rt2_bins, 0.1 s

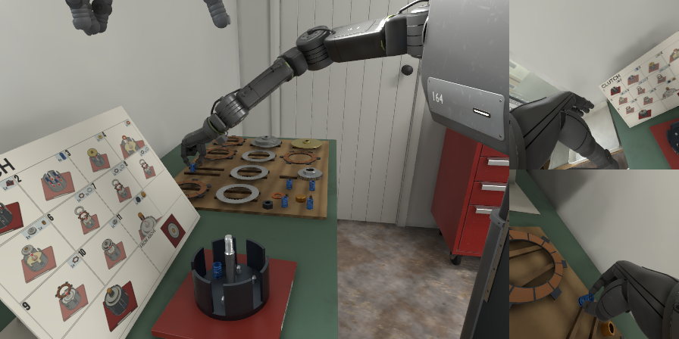R 620 -400 53, 15 -20 -97, 97 -14 18, 4, tips 13 27 104, 13 50 105, 6 37 55, -8 35 49, -18 34 44. L 539 222 420, 0 0 -100, -100 0 0, 81, tips 13 10 103, 18 -89 104, 3 -90 105, -11 -90 102, -24 -88 86. Base. Camera 477 526 410, -4 -92 -38, -100 5 -3

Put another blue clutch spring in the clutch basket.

0 120 141 135 128 128 132 255 128 128 128 128 128 128 128 128 128 128 128 128 128 128 128 128 128 128 128 128 128 0 128 128 128 128 128 128 128 128 128 128 128 128 128 128 128 128 128 128
